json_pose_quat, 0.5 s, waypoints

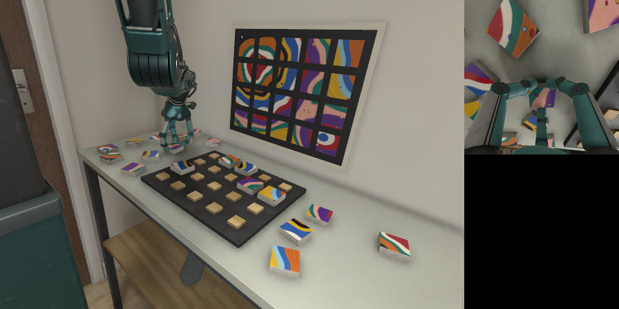R 386 315 864, 0 0 -100, -31 -95 0, 42, tips 0 -18 151, 15 9 152, -46 27 152. Base. Camera -110 -359 1194, 70 59 -41, 66 -75 6
{"arm": {"position": [0.386, 0.315, 0.864], "rotation": [0.000, -0.987, 0.159, -0.001], "gripper": 0.042, "thumb": [0.000, -0.018, 0.151], "index": [0.015, 0.009, 0.152], "middle": [-0.046, 0.027, 0.152]}, "base": [0.000, 0.000, 0.000]}

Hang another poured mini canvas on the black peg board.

{"arm": {"position": [0.359, 0.293, 0.909], "rotation": [0.002, -0.999, 0.051, -0.001], "gripper": 0.028, "thumb": [0.000, -0.014, 0.149], "index": [0.009, 0.005, 0.149], "middle": [-0.033, 0.020, 0.152]}}
